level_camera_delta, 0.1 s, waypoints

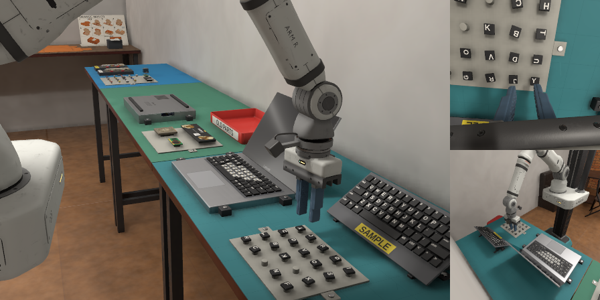R 165 399 805, 0 100 0, -53 0 85, 26. Base. Camera 1256, 0 32 95, 100 -1 0

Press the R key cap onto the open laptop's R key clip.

R519517445500499500500 B501500500
